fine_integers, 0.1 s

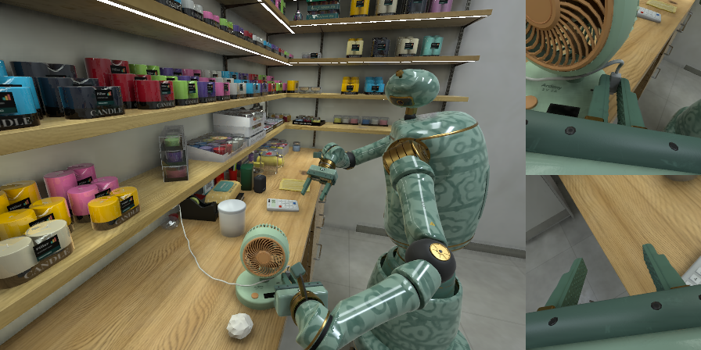R 413 198 118, 9 76 -65, 99 -12 1, 70. L 320 595 54, 64 -72 -27, -75 -66 -4, 11. Camera 102 1086 526, 49 -80 -34, -85 -52 1
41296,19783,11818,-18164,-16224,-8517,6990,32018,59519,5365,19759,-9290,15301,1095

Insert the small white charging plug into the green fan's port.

41306,19781,11803,-18168,-16218,-8511,6990,32965,59910,5042,19756,-10337,16110,36
